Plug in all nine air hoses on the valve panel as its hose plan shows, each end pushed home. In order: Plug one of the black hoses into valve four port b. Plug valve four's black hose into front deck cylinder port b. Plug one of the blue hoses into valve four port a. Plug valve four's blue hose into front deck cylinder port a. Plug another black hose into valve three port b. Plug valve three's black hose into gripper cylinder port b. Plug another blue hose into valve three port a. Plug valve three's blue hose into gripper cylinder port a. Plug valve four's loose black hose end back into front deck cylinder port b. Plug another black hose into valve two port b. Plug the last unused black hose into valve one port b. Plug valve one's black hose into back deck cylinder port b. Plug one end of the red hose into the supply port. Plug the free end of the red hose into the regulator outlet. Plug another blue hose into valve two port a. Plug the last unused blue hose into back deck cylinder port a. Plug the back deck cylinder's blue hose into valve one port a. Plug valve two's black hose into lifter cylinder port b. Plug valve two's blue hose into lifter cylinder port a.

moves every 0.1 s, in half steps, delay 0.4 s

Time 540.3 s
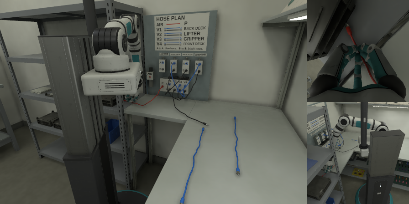C522 R446628582460585535564553444010t500487647i512496647m509511647r492511647l488496647e466484512

Rt500491500i509497500m498508497r502508497l491497500
Rm499509497r501509497
Rm499508497r500508497
Rt500498500m500505498r500505499
Rm500504500r499504500
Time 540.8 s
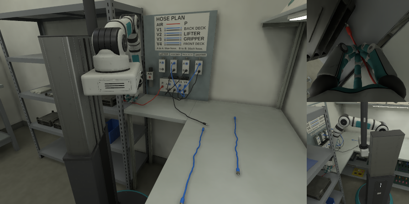C522 R446628582460585535564553444016t500483647i515495647m509513646r491513646l485495646e466484512

R498498499m501503501r499502501
R497498500m501503502r499502502
R496498502r498500502
R493498502m502501503r498497502
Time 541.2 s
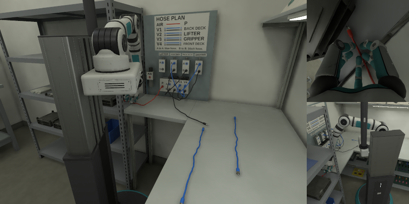C522 R446628582460585535564553444028t500478647i521493647m509520643r490520644l479493647e466484512

R488500506502502504500
R484502511504506505500m502500502
R478502516506508505500m502499501
R474502521506508505500m502497500
